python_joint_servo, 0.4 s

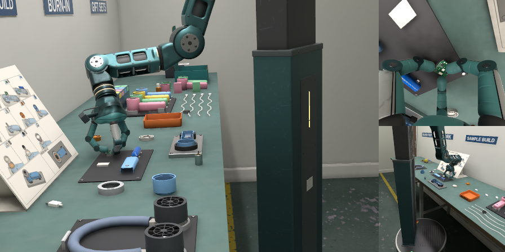R joints -45 13 72 39 -95 77, 283 298 9, 1 0 -100, 85 -52 0, 24, tips 0 -23 136, 15 9 134, -18 10 136. Torso joints 765. Base. Camera -669 1327 379, 54 -81 -21, -84 -55 -5
arm.servo_j([-0.782, 0.230, 1.264, 0.675, -1.659, 1.336])
arm.gripper.move(0.024)
arm.move_thumb(0.000, -0.023, 0.136)
arm.move_index(0.015, 0.009, 0.134)
arm.move_middle(-0.018, 0.010, 0.136)
torso.move(0.765)
base.move(0.000, 0.000, 0.000)

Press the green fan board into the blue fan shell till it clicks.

arm.servo_j([-0.779, 0.220, 1.312, 0.679, -1.703, 1.334])
arm.gripper.move(0.016)
arm.move_thumb(0.000, -0.020, 0.135)
arm.move_index(0.012, 0.007, 0.134)
arm.move_middle(-0.013, 0.007, 0.134)
